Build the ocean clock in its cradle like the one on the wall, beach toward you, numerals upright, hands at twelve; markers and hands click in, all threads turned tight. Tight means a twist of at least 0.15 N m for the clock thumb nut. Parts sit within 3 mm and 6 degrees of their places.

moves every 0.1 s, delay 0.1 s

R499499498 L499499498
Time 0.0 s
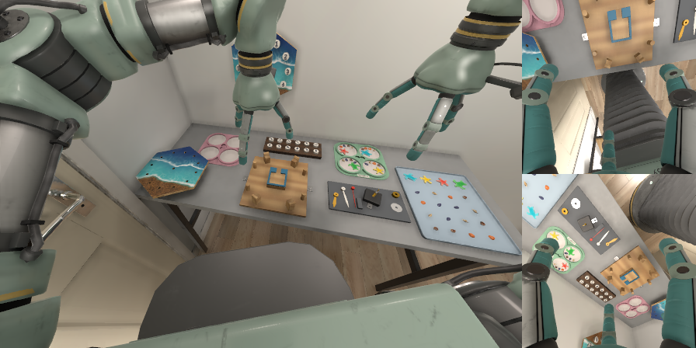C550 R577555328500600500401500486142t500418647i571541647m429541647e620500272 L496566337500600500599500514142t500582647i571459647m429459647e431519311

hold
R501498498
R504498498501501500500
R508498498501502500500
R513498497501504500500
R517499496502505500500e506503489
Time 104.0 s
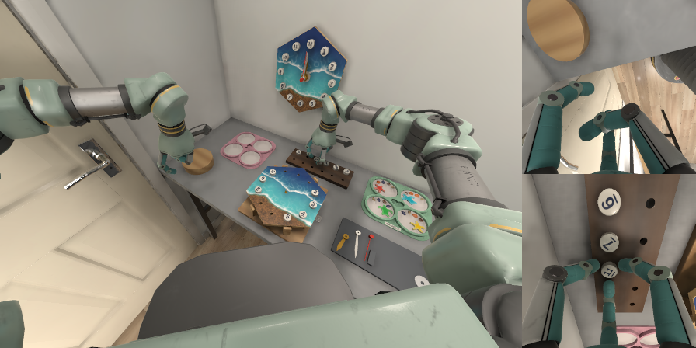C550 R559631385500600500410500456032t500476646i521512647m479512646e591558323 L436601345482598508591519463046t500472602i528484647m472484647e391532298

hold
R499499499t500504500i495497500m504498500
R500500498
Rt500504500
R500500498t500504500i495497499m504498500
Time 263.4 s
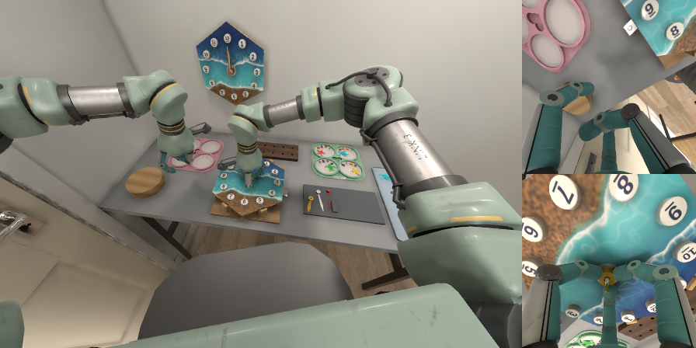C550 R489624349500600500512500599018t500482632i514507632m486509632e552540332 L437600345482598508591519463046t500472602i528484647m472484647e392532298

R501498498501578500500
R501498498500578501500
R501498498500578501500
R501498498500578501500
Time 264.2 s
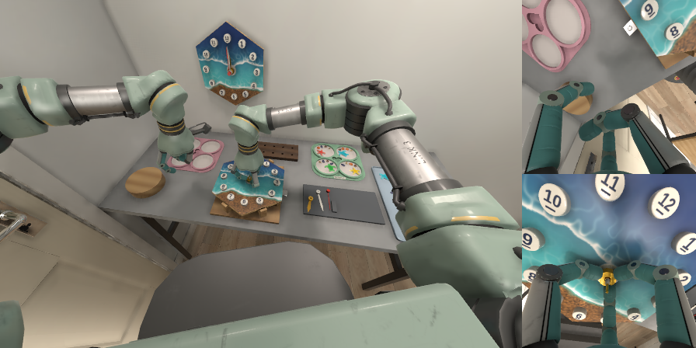C550 R489624349500600500597500476017t500482632i513508632m486509632e555546332 L437600345482598508591519463046t500472602i528484647m472484647e392532298

R499498498500579500500
R499498498500578500500
R499498498501578500500
R499498499501578499500
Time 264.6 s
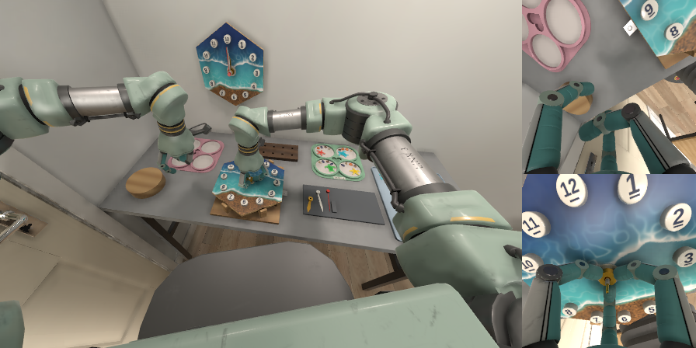C550 R489625349500600499555500416017t500482632i513508632m486509632e556551332 L436601345482598508591519463046t500471602i528484647m472484647e391532298

R498498499500578499500
R499498500500578500500
R499498500500578500500m514486487
R499498500500579500500
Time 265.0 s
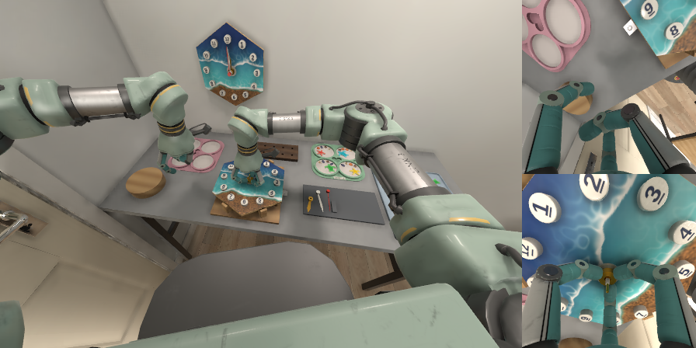C550 R488625349500600500464500407018t500482632i514507632m487510632e556556332 L437601345482598508591519463046t500471602i528484647m472484647e392533298

R499498500500579500500
R500499500500579500500
R500499500500579500500t500512492i482495487m510483487
R500499499500579500500
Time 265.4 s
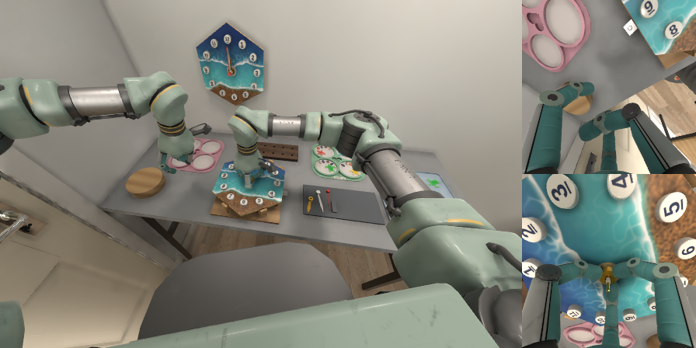C550 R488625349500600500406500465018t500481632i517504632m490512632e557562332 L437601345482598508591519463046t500472602i528484647m472484647e392533298

R500499499500575500500i480499488m508480487
R501498500500555500500
R501498501500533500500t500513491i481505489m507477486
Ri481507490m505475486
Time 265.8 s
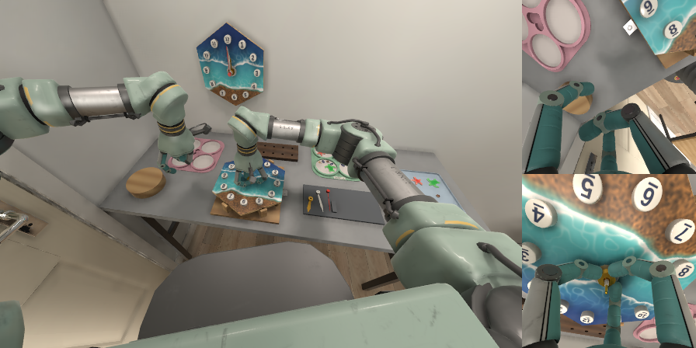C550 R488625349500600500407500537018t500481632i515499631m492516631e556568331 L437601346482598508591519463046t500471602i528484647m472484647e392533299

hold
Ri482509491m505473487
Ri482510491
R502498502500498500500t500507496i491502496m505487494
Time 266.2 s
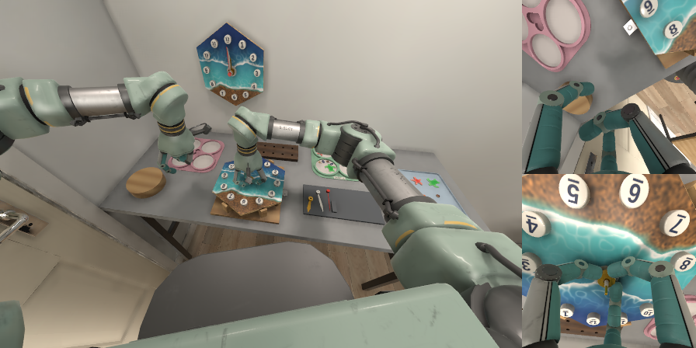C550 R488625349500600500410500544018t500481632i515498631m492516631e556569331 L437601346482598508591519463046t500472602i528484647m472484647e392533299

R502498502500494500500t500500499i500499500m501500500
R502498502500488500500t500498500i501501500m499501500
R502498501501480500500t500497500i502501500m497502500
R501498500501468500500t500497500i503502500m496502500
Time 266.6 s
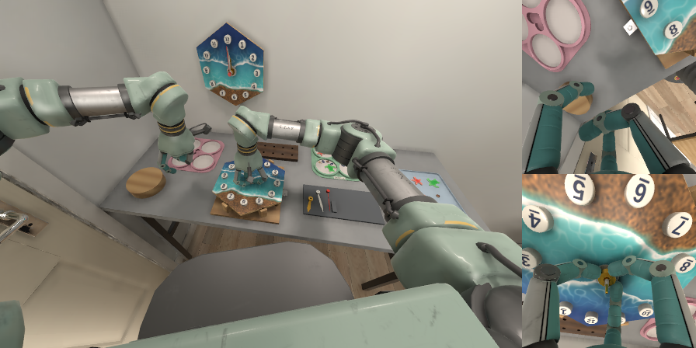C550 R488625349500600499407500538021t500479632i517498631m492516631e556569331 L437601346482598508591519463046t500471602i528484647m472484647e392533299

R501499499501454500500t500497500m496502500e499491502
R501499498500444500500t500499500i502502499
R501499497500438500500t500501500
R501498498500436500500
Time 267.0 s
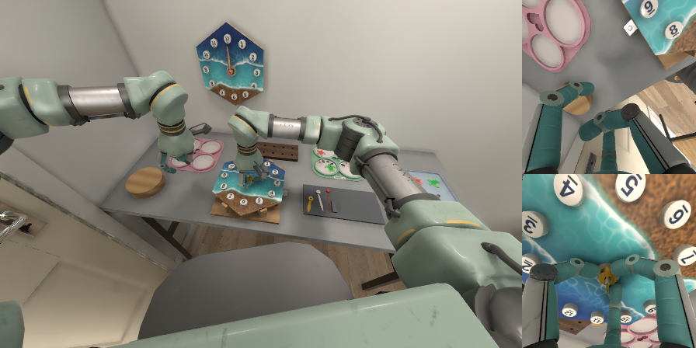C550 R488624349500600500400500490027t500477632i519501631m488518631e557565331 L437601345482598508591519463046t500472602i528484647m472484647e392532298

R501499498500436500500i501505501m497497501
R501499499500435500500i500507502m495495501
R501499498500435500500i500507502m495494501
R501498499500446500500i499505501m496496501
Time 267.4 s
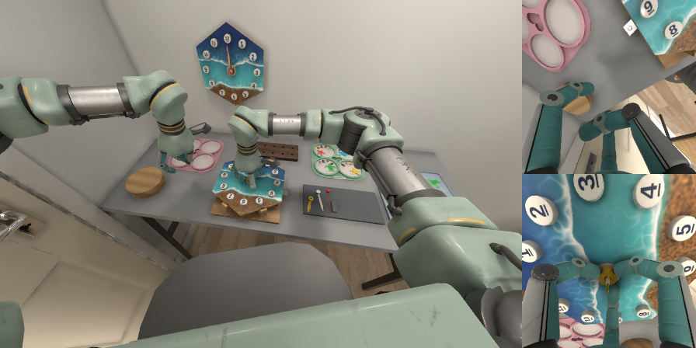C550 R488624349500600500430500428027t500478632i520506632m484515632e557560332 L437600345482598508591519463046t500471602i528484647m472484647e392532298

R501498498500465500500i500503500
Ri500502500
R501499499m499499500
R501499499500498500500
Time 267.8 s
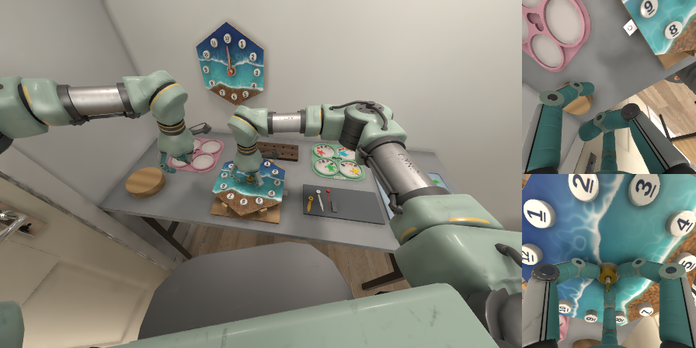C550 R488624349500600500462500407027t500478632i519510632m482512633e556556332 L437601345482598508591519463046t500472602i528484647m472484647e392532298

Ri500501500
hold
Rt500504500i496499500m504498500
Rt500505500i496498500m504497500
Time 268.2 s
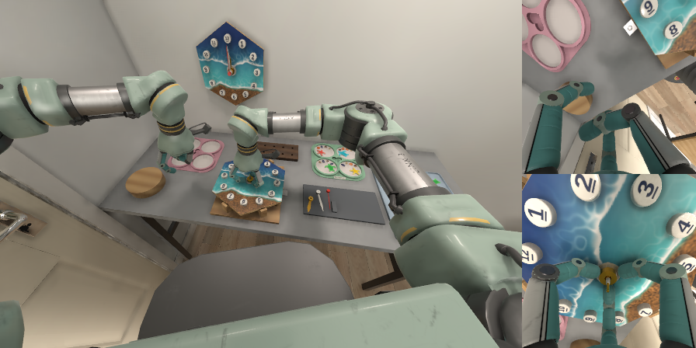C550 R488624349500600500464500407028t500478632i519511632m481511633e556556332 L437601345482598508591519463046t500472602i528484647m472484647e392532298

Ri496498500m504497500
Rt500499500i496497500m505497500
Ri496497500m501500500
Rt500503498i496498497m505497497
Rt500511494i489494491m512493490
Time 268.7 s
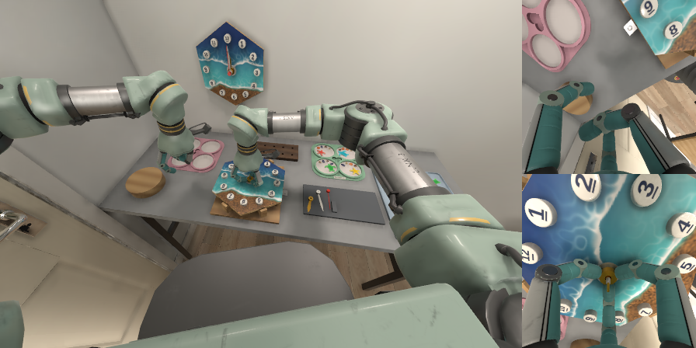C550 R488624349500600499464500407020t500480633i515508633m485508633e556556332 L437601345482598508591519463046t500471602i528484647m472484647e392532298

Rt500513492i486492488m515491487
R501498499500504500500t500512493m514492489
R500498499501524500500i487492490
R500498499501548500500
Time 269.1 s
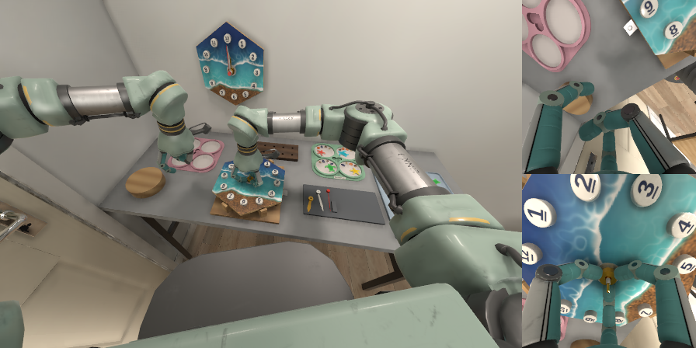C550 R488624349500600500463500407018t500482632i514508632m486508632e556556332 L437601345482598508591519463046t500472602i528484647m472484647e392532298

R500498499500567500500t500513492i484491488m515489488
R500498499500572501500t500514490i481491485m515488486
R500498499500555501500t500516489i477492483m516486484
R500498499500533500500i476495483m515483484
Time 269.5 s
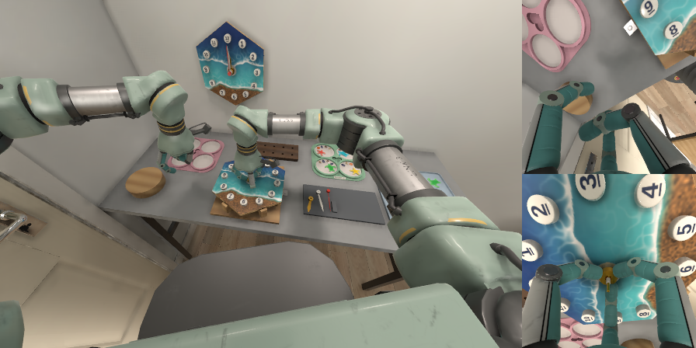C550 R488624349500600500418500442018t500482632i517504632m489511632e556560332 L437601345482598508591519463046t500471602i528484647m472484647e392532298

R500498499500514500500i475497483m513481484
Ri475499483m512479484
hold
Ri474500483m511478484
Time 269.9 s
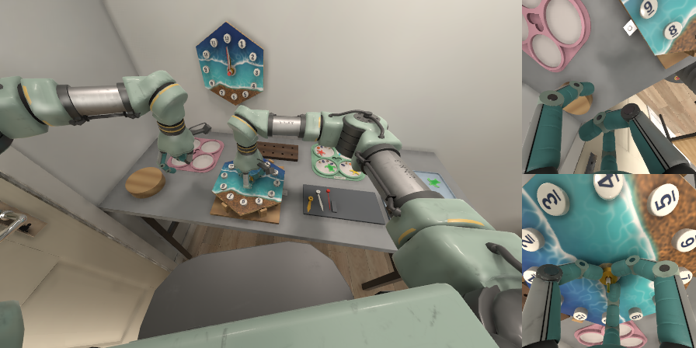C550 R488624349500600500406500467019t500482632i518502632m491513631e557562332 L437600345482598508591519463046t500472602i528484647m472484647e392532298

Rt500508495i486498492m507489493
Rt500500499i500499500m501500500
Rt500498500i501500500m499501500
Rt500497500i503501500m497502500
Rt500496500i503503500m496502500
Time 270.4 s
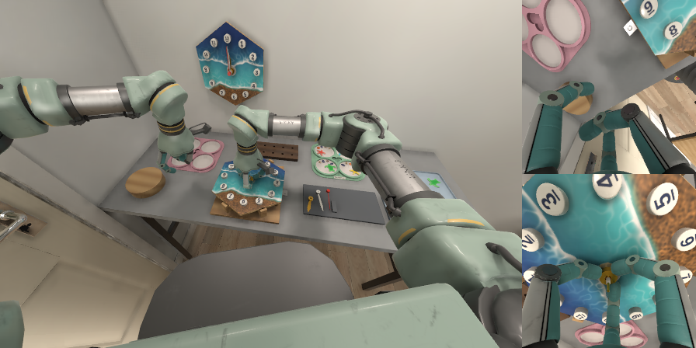C550 R488624349500600500405500467021t500480632i519501632m491514632e557562332 L437601345482598508591519463046t500472602i528484647m472484647e392532298

Rt500496500i503505500m493501500
Ri501507501m493499501
Rt500499500i499506501m494498501
Rt500501500i499505500m496497501
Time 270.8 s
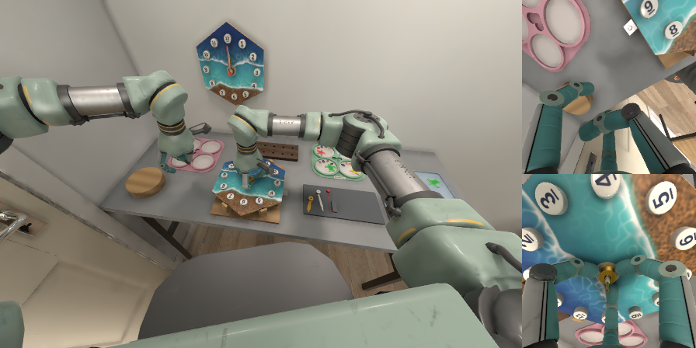C550 R488624349500600500405500468029t500476632i522507632m484514632e557562332 L437601345482598508591519463046t500471602i528484647m472484647e392532298

Ri499503500
R501495499
R501487498
R503476498500498500500m499500500
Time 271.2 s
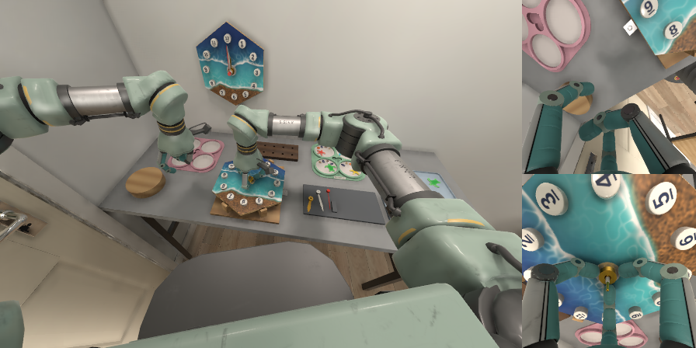C550 R488624349500600500405500468029t500477632i520511633m481512633e557562332 L437601345482598508591519463046t500472602i528484647m472484647e392532298

R506466497500495500500
R517466496500490500500
R532474492500486500500
R550485488500482500500
